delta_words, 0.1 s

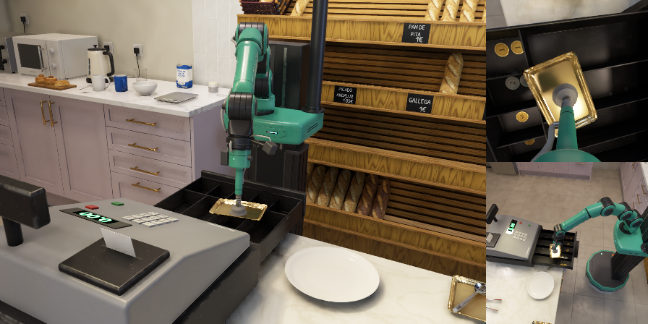R -7 519 971, -2 98 -19, -54 -17 -83, 0. Camera 551, 0 36 93, 100 -1 0

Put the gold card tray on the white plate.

R right 4 up 10 near 3 tipaway 0
